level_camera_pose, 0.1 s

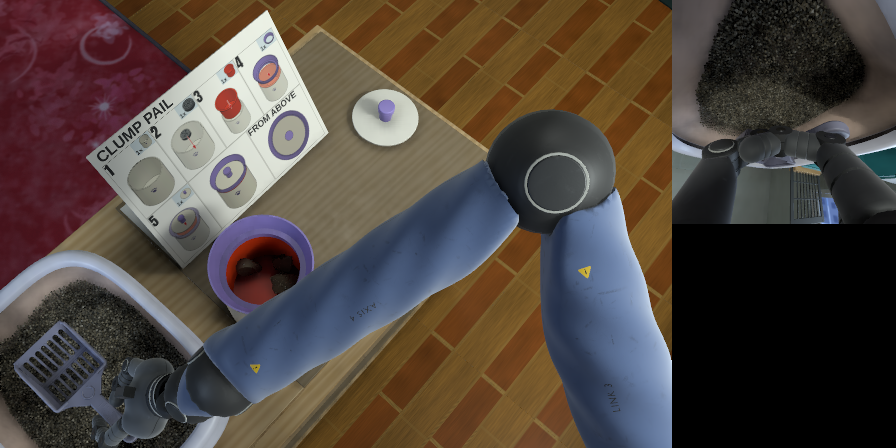R -349 1024 138, -64 76 6, -9 0 -100, 0, tips 0 -3 165, 15 -25 119, -15 32 178. Base. Camera 1173, 0 92 40, 100 0 0
R413756285436576506491500400000t500500500i500500500m500500500 B500500500

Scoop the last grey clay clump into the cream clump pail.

R413756284436577506491500400000t500506497m500483495
